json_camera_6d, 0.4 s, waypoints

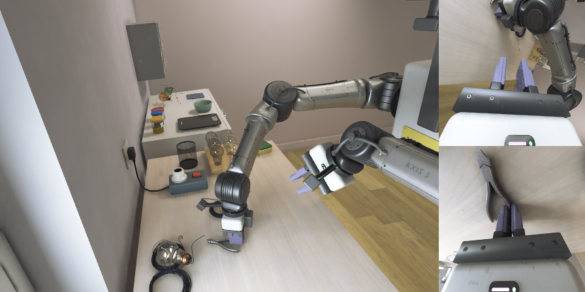R 50 262 806, 9 89 44, 23 -45 86, 5. L 189 83 646, -50 49 72, -40 -86 31, 23. Base. Camera 605, -8 -89 -44
{"right": {"position": [0.050, 0.262, 0.806], "rotation": [-0.969, -0.025, 0.246, 0.231, -0.447, 0.864], "gripper": 0.005}, "left": {"position": [0.189, 0.083, 0.646], "rotation": [-0.771, 0.136, -0.623, -0.401, -0.863, 0.308], "gripper": 0.023}, "base": [0.000, 0.000, 0.000]}

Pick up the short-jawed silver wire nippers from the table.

{"right": {"position": [0.073, 0.165, 0.757], "rotation": [-0.973, 0.210, 0.092, 0.073, -0.097, 0.993], "gripper": 0.000}, "left": {"position": [0.187, 0.081, 0.657], "rotation": [-0.771, 0.136, -0.623, -0.401, -0.863, 0.308], "gripper": 0.023}, "base": [0.000, 0.000, 0.000]}
